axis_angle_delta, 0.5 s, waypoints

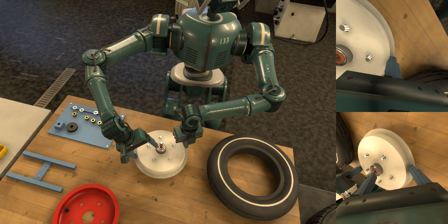R 504 -221 87, -17 46 -87, 30 -82 -49, 90. L 441 -55 56, -2 1 -100, -37 93 2, 0. Base. Camera 981 -126 894, -65 -2 -76, -8 100 5

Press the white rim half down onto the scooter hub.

right position: 0.1 -0.6 -0.6; rotation: 0.98 0.22 0.04 1.1; gripper: 8.8
left position: -0.2 0.9 -0.5; rotation: -0.90 -0.41 -0.15 1.1; gripper: 0.0
base: 0.0 0.0 0.0
